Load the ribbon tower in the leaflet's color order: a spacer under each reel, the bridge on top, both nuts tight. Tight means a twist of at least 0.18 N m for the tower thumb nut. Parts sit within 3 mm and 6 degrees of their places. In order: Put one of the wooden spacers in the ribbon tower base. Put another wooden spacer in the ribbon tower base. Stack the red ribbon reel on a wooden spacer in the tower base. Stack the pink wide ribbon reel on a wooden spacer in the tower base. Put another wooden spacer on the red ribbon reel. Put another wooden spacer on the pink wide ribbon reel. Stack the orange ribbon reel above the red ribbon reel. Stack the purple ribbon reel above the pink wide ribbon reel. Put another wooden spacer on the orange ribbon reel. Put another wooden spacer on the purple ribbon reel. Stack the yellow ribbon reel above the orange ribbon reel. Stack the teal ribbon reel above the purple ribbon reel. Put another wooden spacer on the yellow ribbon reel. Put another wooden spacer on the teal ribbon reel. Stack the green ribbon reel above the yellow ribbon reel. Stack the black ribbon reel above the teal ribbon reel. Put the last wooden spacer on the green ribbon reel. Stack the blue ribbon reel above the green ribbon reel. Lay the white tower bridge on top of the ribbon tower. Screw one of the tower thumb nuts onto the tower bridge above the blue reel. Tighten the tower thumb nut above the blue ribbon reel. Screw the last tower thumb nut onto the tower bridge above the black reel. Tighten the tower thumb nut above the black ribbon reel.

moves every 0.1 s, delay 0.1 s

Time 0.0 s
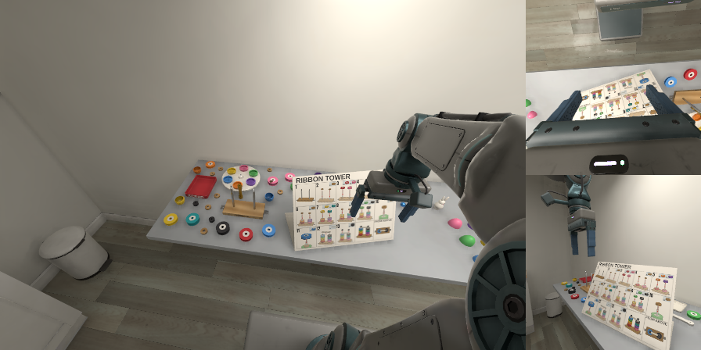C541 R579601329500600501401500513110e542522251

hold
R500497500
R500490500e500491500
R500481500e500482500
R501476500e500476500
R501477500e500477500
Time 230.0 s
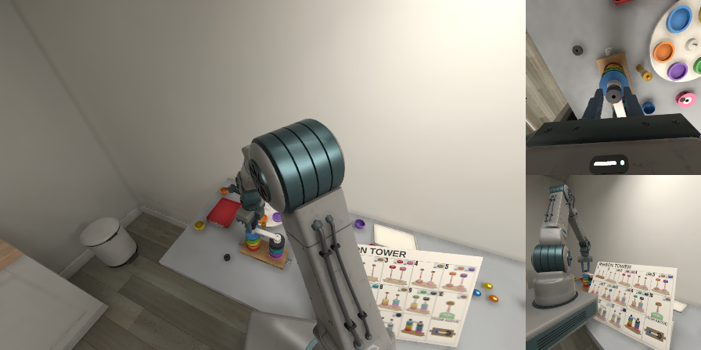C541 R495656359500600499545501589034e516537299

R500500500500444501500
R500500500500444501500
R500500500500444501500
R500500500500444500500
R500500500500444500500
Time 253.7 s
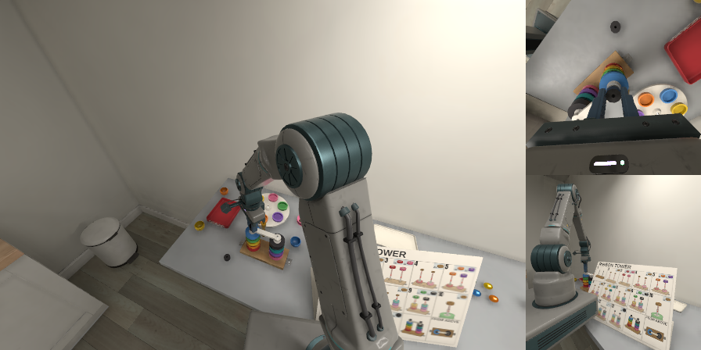C541 R495656359499600500457500590024e523536302

R501500500499557499500
R501500500499557499500
R501500499499554499500
R501500499499545499500
R501500499499533499500
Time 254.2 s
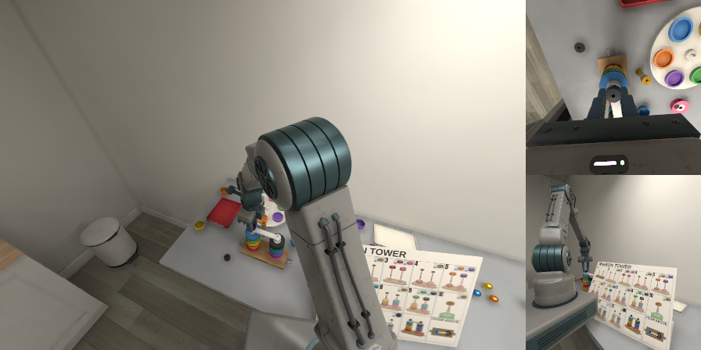C541 R495656359499600501551500586024e516536299

R500500499499518499500
R500500499499507499500
hold
hold
R501500499499499500515
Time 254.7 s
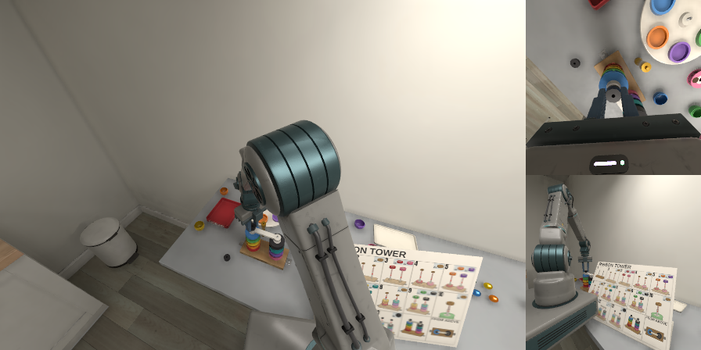C541 R495656359499600500575500566024e513537297

R501500499499500500510
hold
hold
hold
hold
R500500499500498500500
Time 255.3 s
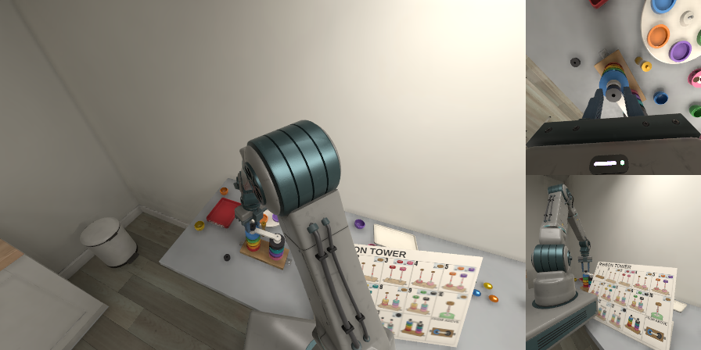C541 R495656359499600500575501566034e514537298

R500500499500489500500
R500500500500477500500
R501500500500462500500
R500500500500451501500
R500499500500445501500
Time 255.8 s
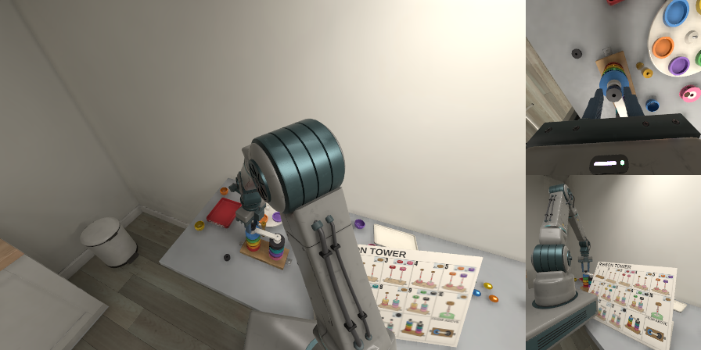C541 R495656359500600500560501580034e515537299

R500499500500444501500
R500500500500444501500
R500500500500444500500
R501500500500444500500
R500500500500444500500
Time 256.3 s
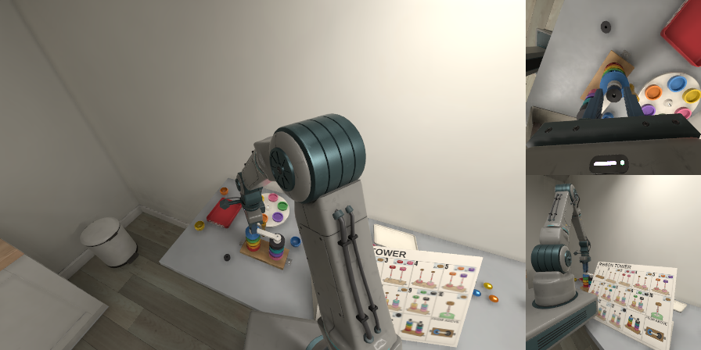C541 R495656358500600500460500592034e522536302

R500500500499444501500
R500500500499444501500
R501500500499444501500
R501500500500444500500
R500500500500444500500e516502508
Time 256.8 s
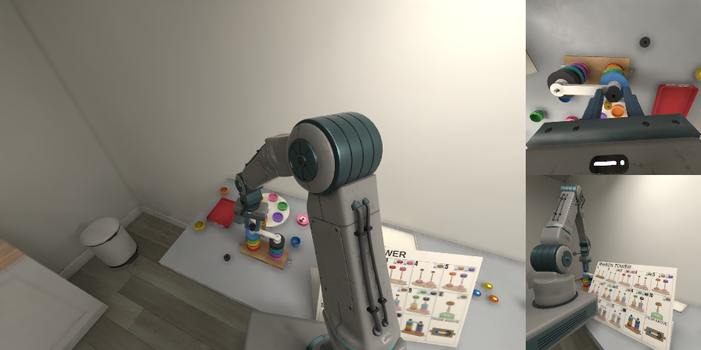C541 R495656358500600500402500517034e529536305

R500500500500446501500
R500500500500455501500
R500499500500467500500
R499500499500482500500
R500500500500493500500
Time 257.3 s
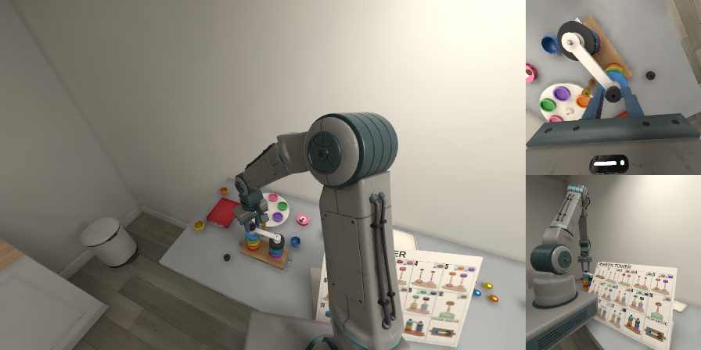C541 R495656359500600500421501439034e535537309

hold
hold
hold
R500500500500500500466
hold
hold
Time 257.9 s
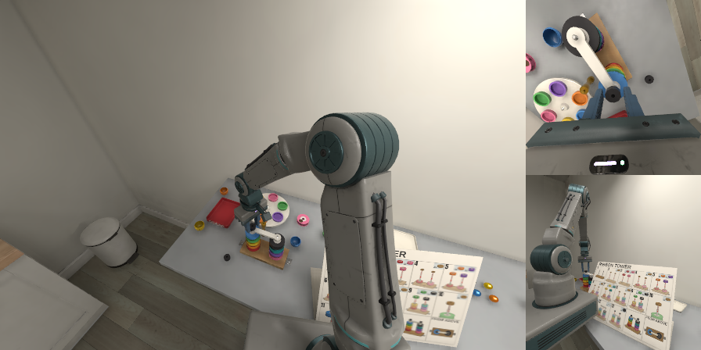C541 R495656359500600501425501434034e536537309

hold
R500500499500506500500
R500500499500517500500
R500500499500530500500
R500500499500544500500
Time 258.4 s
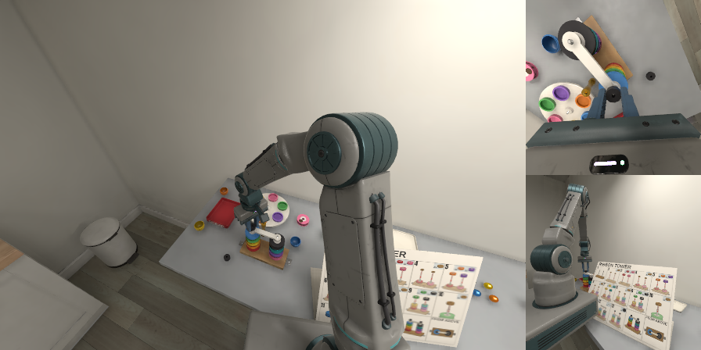C541 R495656359500600500416501446024e535537308

R500500499500552499500
R500500499500555499500
R500500499500556499500
R500500499500556499500
R501500499500550499500
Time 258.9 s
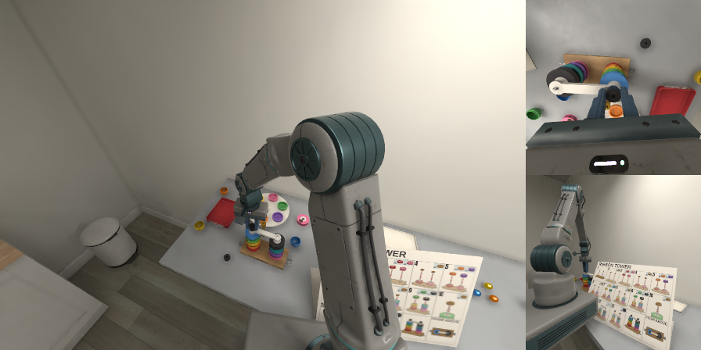C541 R495656359500600500406500533024e529536305

R501500499500540499500
R501500499500529499500
R501500499499522499500
R501500499499519499500
R501500499499518499500
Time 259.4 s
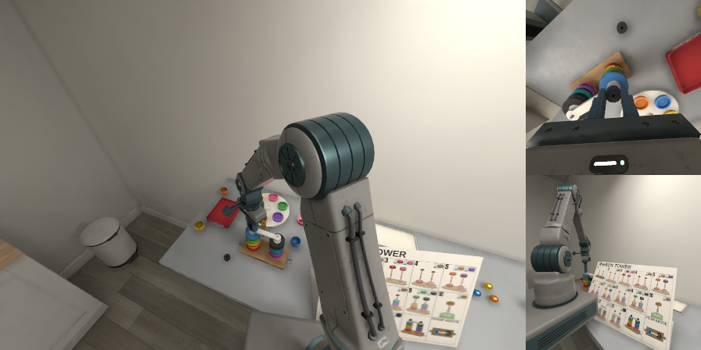C541 R495656359499600500439500580024e525536303

R501500499499517499500
R501500499499517499500
R501500499499517499500
R501500499499517499500
R501500499499517499500
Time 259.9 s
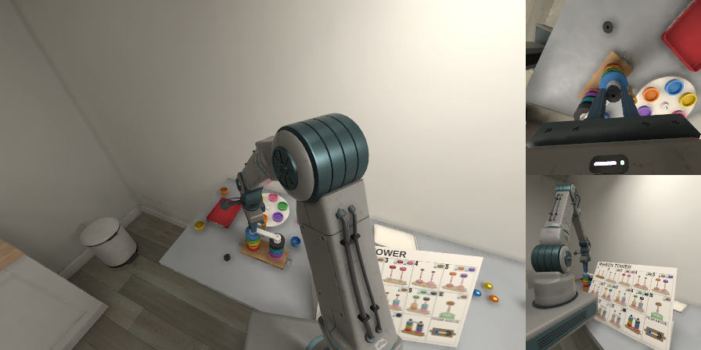C541 R495656359499600500466500594024e523536302

R501500499499518499500
R501500499499518499500
R501500499499518499500
R501500499499517499500
R501500499499517499500
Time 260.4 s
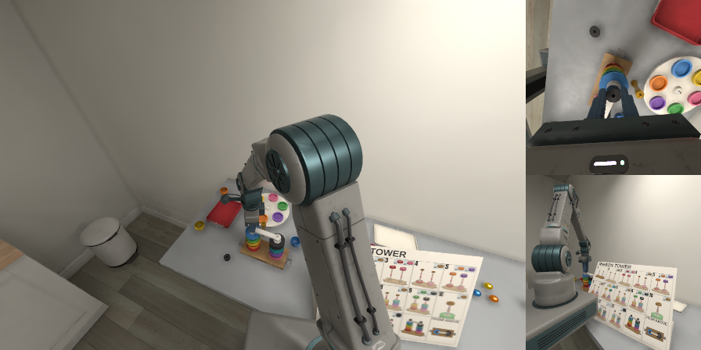C541 R495656359499600500493500600024e520536301

R501500499499515499500
R501500499499512499500
R501500499499508499500
R500500500500497500500 B500500500
hold
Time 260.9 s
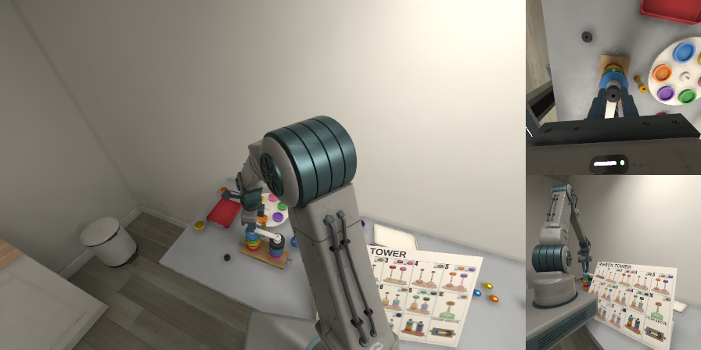C541 R495656359500600500515500599024e519536300

hold
hold
hold
R500500500500504500500
R500500500500509500500
R500500500500512500500
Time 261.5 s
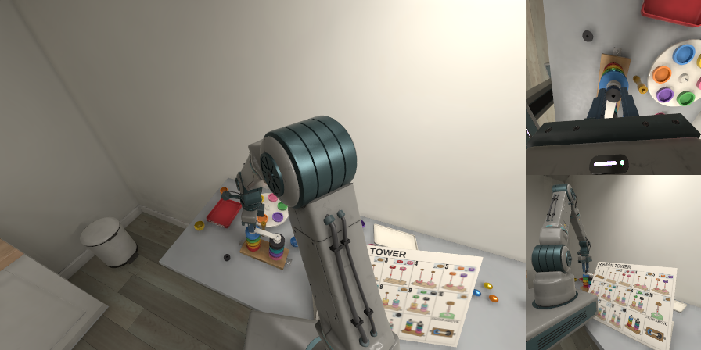C541 R495656359500600500514500599024e519536300

R500500500500512500500
R500500500500509500500
hold
hold
R500500500500501500516
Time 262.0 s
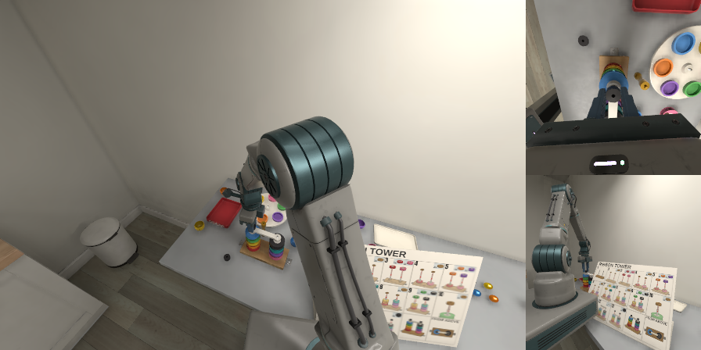C541 R495656359499600500526500596024e518536299

hold
hold
hold
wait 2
R501498500
R501490500
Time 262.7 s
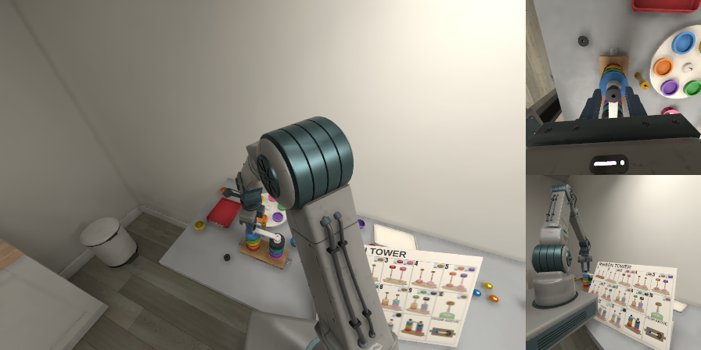C541 R495656359499600500527500596040e517536299

R500482500
R497478499500499500500
R494482497500496500500
R488493494500492500500
R482505491500488500500
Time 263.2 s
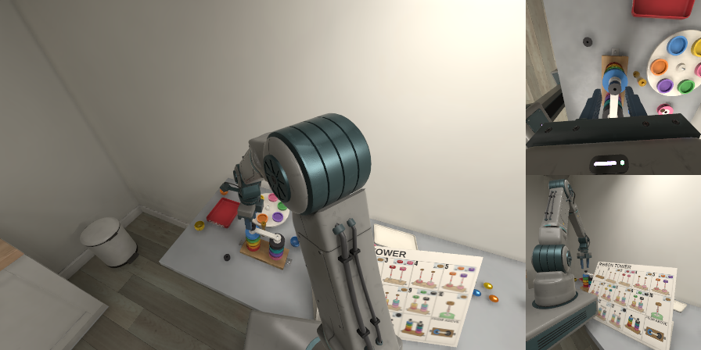C541 R493648358499600501524500597040e520534295

R477518489499484500500
R474527489499482500500
R473535488500482500500
R473538488500482500500
R474541487500482500500
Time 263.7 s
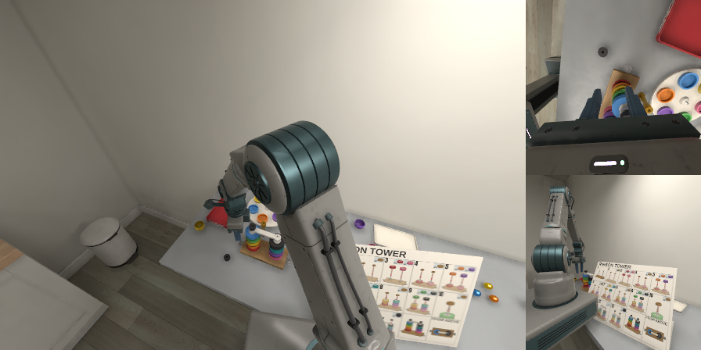C541 R481660353500600500496500600040e514538299

R475543489500483501500
R477542490500485501500
R481537491500487501500
R488526494500492500500
R494515497500496500500
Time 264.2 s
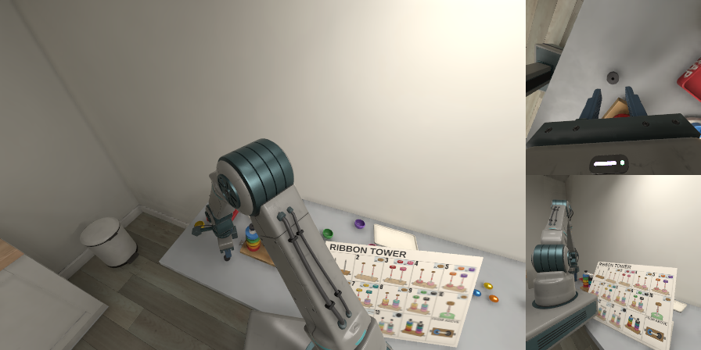C541 R470680347500600499469500595040e502549307

R498506499
hold
R501500500
hold
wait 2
R500508500
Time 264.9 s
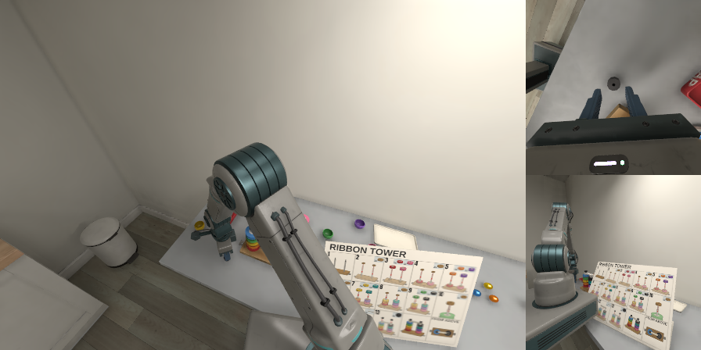C541 R469683347500600499468500595040e500551309

R499517500
R499522500
R499520500
R499516500
R500511500
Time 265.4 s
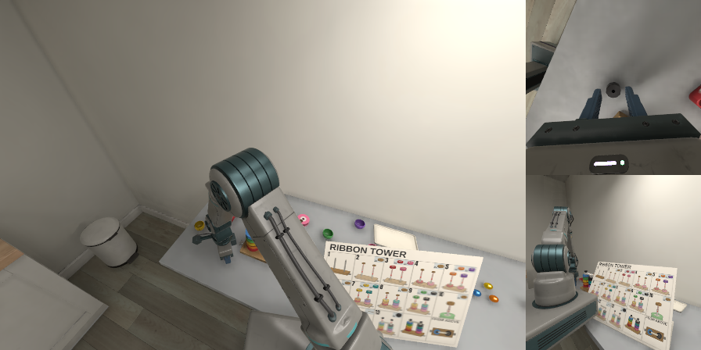C541 R468690347500600499468501595040e497556312

R500506500
hold
hold
hold
R500500500500500500460
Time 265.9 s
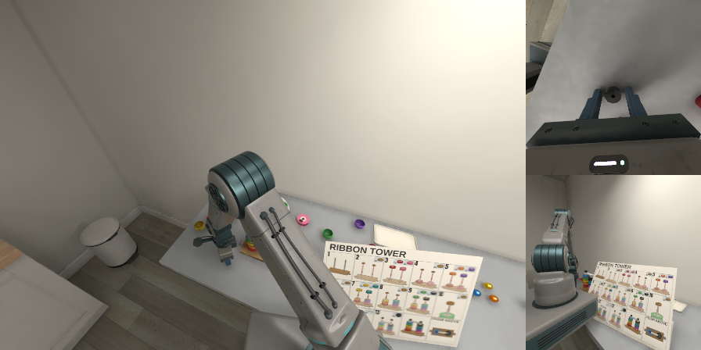C541 R468693347500600499468500595040e496558313

hold
hold
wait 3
R500494500
R501485500
R502473500
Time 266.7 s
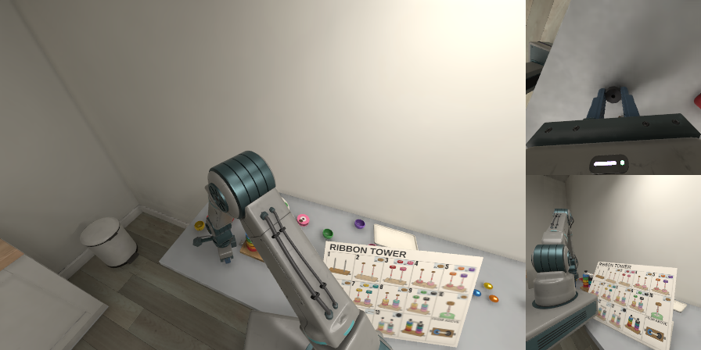C541 R468693347500600499468500595025e496558313

R504463500
R506455501
R511450501500500500500
R517449502e530469480
R523451503
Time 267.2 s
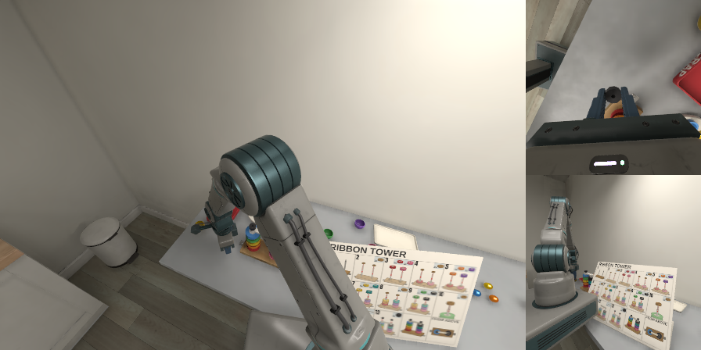C541 R471674347499600500468500595025e504546304

R530456503
R537462503
R543469504500501500500
R548477505
R551486506
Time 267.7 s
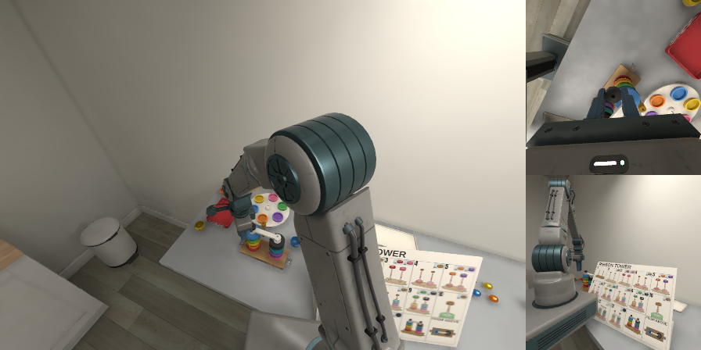C541 R489652349499600500468500595025e520533295

R553492506
R553499505
R554504504500501500500
R551509503
R546512502
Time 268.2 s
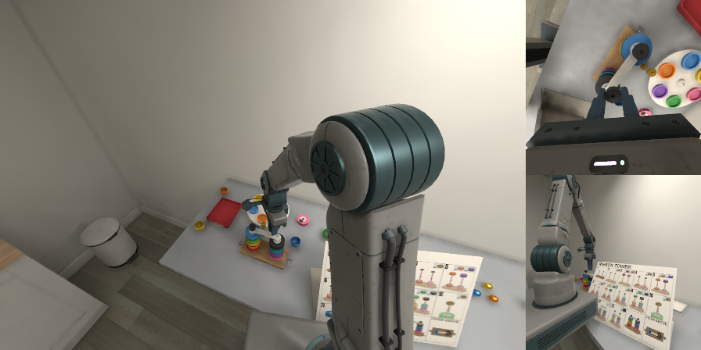C541 R516650352499600500469499595025e532529292

R534512501
R520508500
R509504499
hold
hold
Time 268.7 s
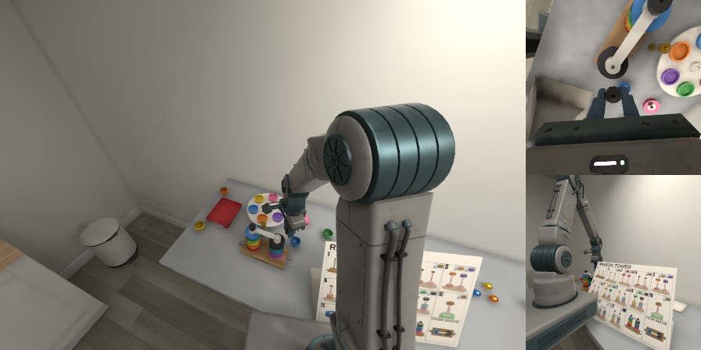C541 R529654352499600500469500595025e537529294

hold
R494500499
R488500497
R482501496
R479501495
R481501495
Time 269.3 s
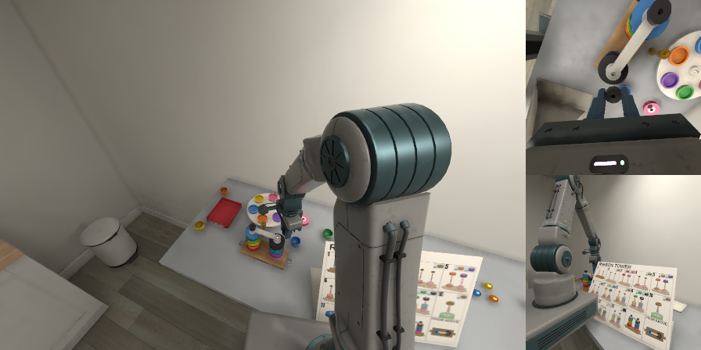C541 R526654351499600500469500595025e535529294

R486500496
R493500498
hold
hold
hold
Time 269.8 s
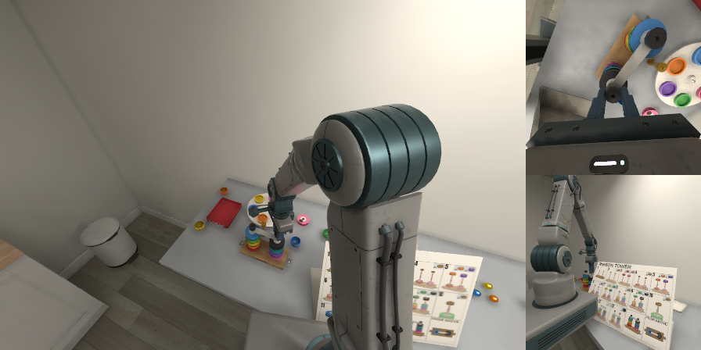C541 R519655350499600500469500595025e533530293

R501501500
R501502500
R500503500
R500503500
R500504500
R501504500
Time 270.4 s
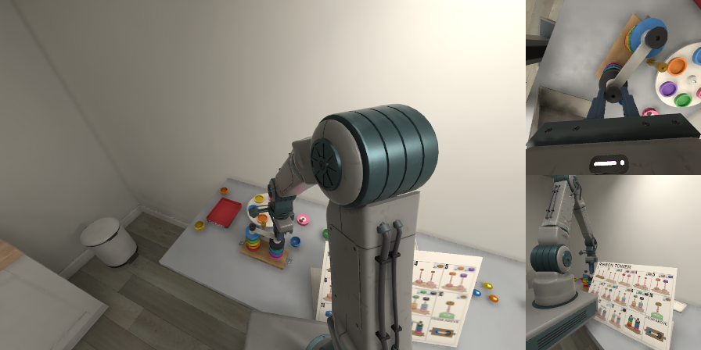C541 R519655350499600500469500595025e533530294

R501503500
R501503500500501500500
R501504500
R501505500
R501506500
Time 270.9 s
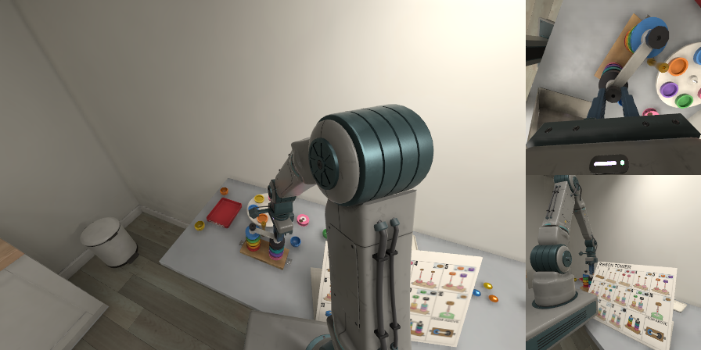C541 R519656350499600500470499595025e533530295

R500500500
hold
hold
hold
hold
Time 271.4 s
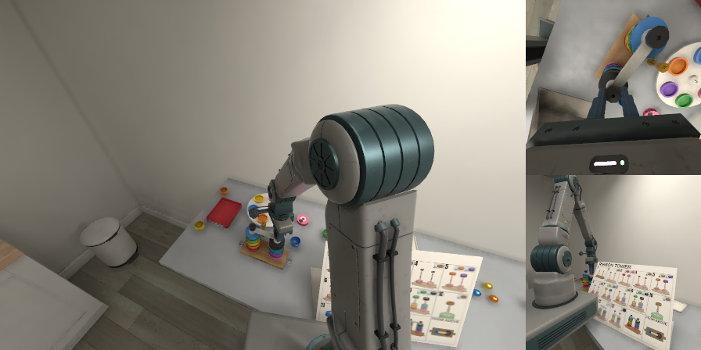C541 R519656350499600500470499595024e533530295

hold
hold
R501499500499500499500
R501498500
hold
R500500500
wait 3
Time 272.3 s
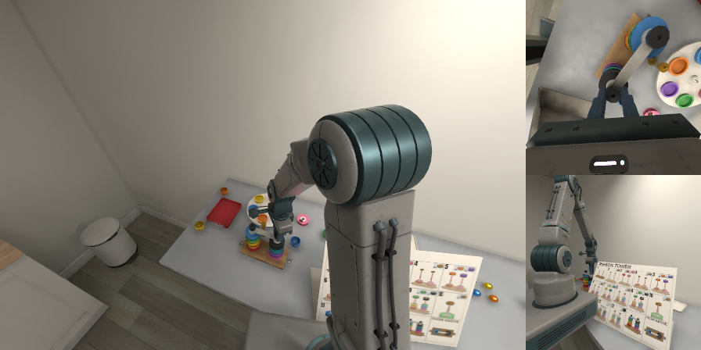C541 R519656350500600500470500595024e532530295

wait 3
R500500500499501500500
R500500500499509500500
R500500500499520500500
R500500500500533500500
R500500500500543500500
R500500501500547500500
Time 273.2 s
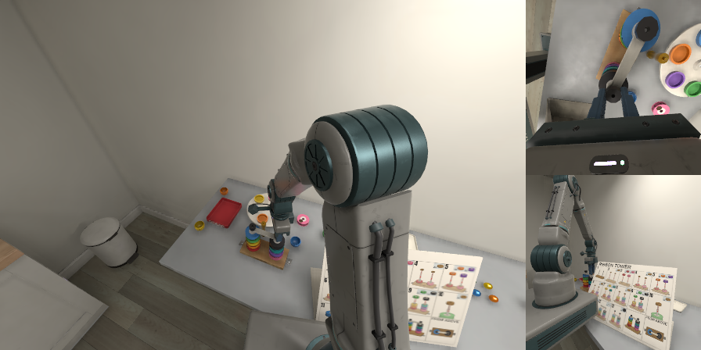C541 R519656349500600500495500600024e531530294

R500500501500548499500
R500500501500549499500
R500500501500547499500
R500500502500539500500
R501500502500529500500
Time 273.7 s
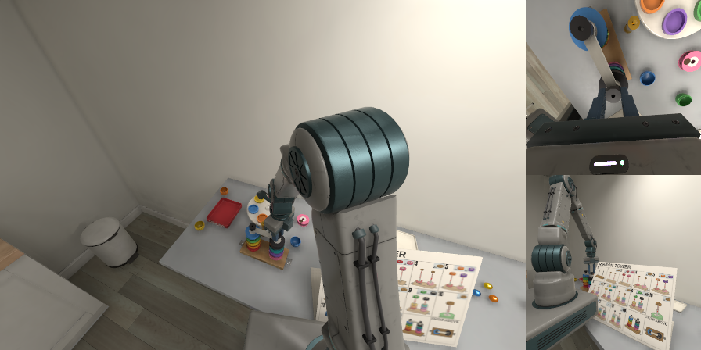C541 R519656349499600500570501571024e526531293

R501500502500516499500
hold
hold
hold
R500500500500500500500
hold
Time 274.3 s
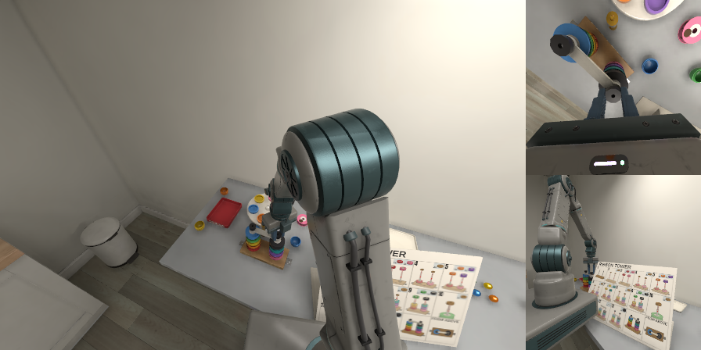C541 R519656349499600500587501549024e524531293

hold
hold
R501500501500500500515
R501500501500500500510
hold
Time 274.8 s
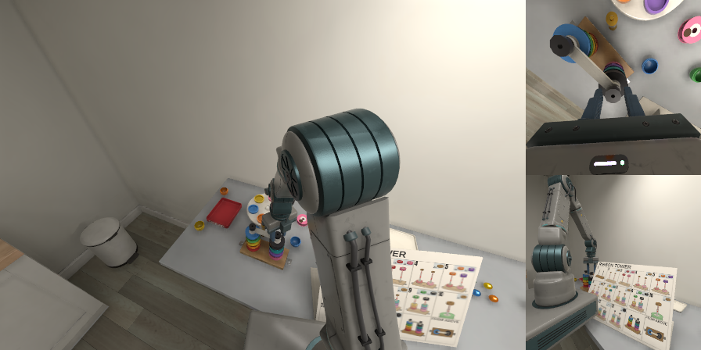C541 R519656349499600499587501549039e524531292

hold
hold
R500499500
R500499501501495500500
R500499501501485500500
R500500500500473500500
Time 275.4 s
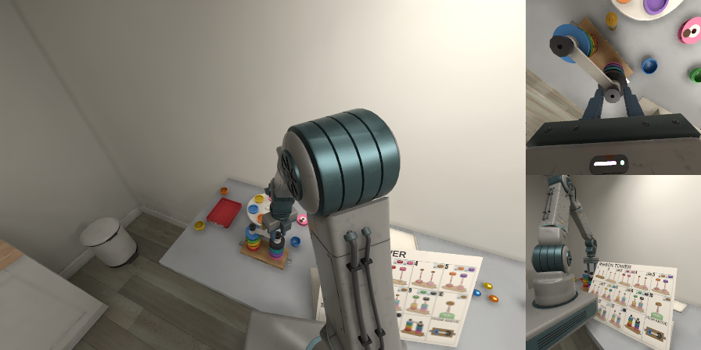C541 R519656349499600499587501549034e524531292

R500500500500459500500
R501500500500449501500
R501499500500444501500
R501499500500444501500
R500500500500444501500
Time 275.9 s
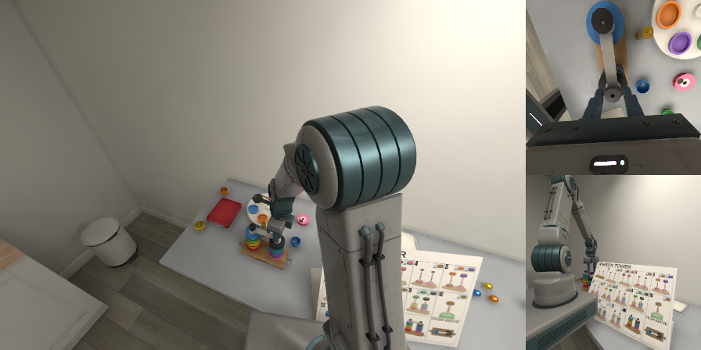C541 R519656350499600500531501595034e529530294

R500500500500444500500
R500500500500444500500
R500500500500444501500
R500500500499444501500
R501500500499444500500
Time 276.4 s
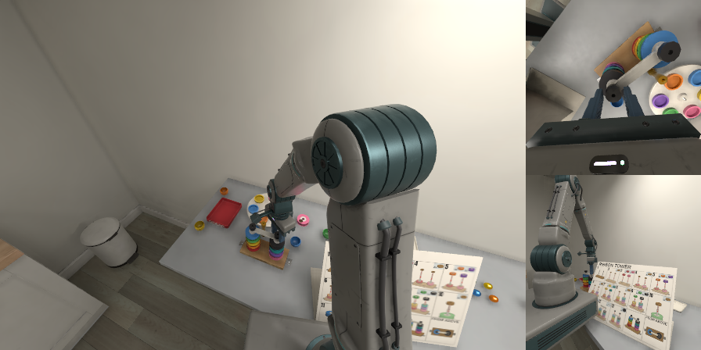C541 R519656350500600500446500584034e534530295

R500500500500444500500
R500500500500444501500
R500500500500444501500
R500500500500444501500
R500500500500444500500
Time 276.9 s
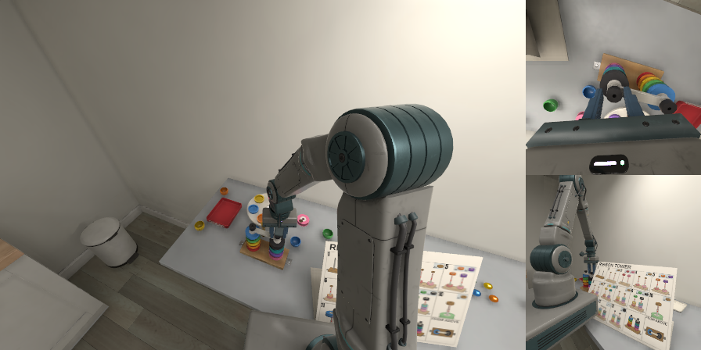C541 R519656350500600499400500502034e539530297

R501500500500444500500
R500500500500444500500
R500500500499444501500
R500500500499444501500
R501500500500444501500
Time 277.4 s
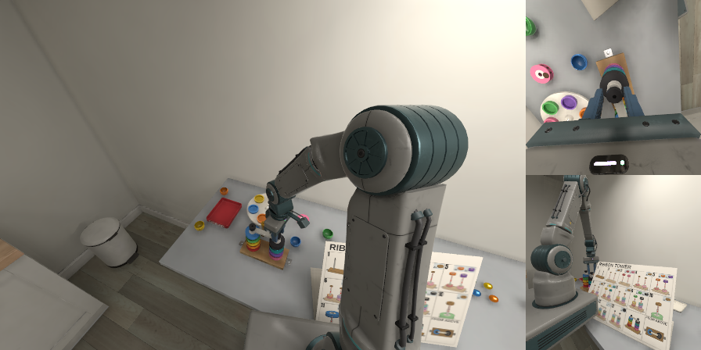C541 R519656350501600500451501413034e545531299

R500500500500444500500
R500500500500444500500
R500500500500444501500
R500500500500444501500
R500499500500444501500
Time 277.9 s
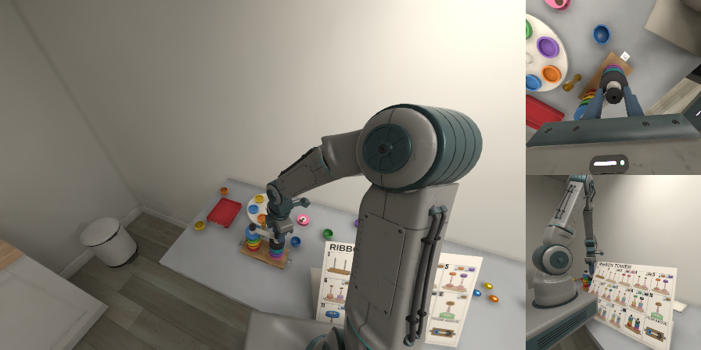C541 R519656350500600501545500411034e552532301

R499500500500444500500
R500500500500444500500
R500500499500444501500
R500500500500444501500
R500500500500448501500
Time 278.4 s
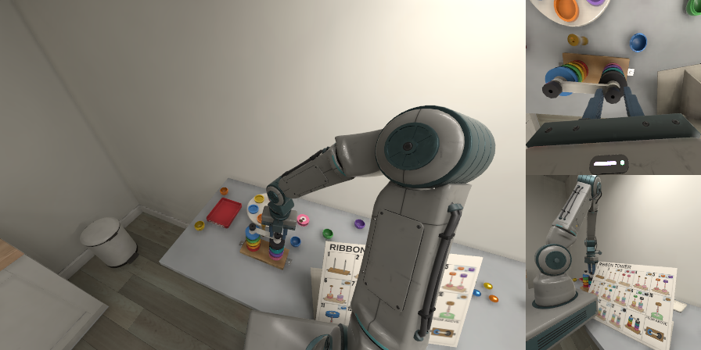C541 R519656350500600501599500488034e560534304

R500500500500458500500
R500500500500472500500
R500500500500486500500
hold
hold
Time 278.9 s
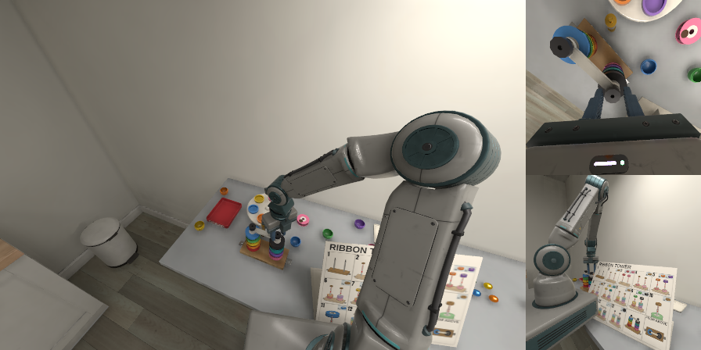C541 R519656350499600501587500548034e567538307

R500500500500500500466
hold
hold
R502500501500501500500
hold
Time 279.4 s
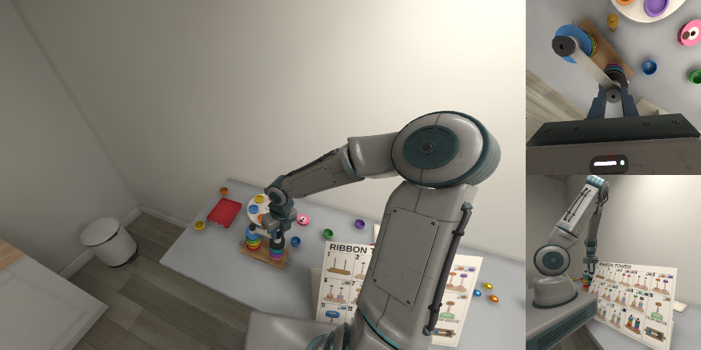C541 R518656350499600500587501550024e568538307

R501500501500509500500
R501500501500520500500
R501500501500536500500
R502500501500548499500
R502500501500555499500
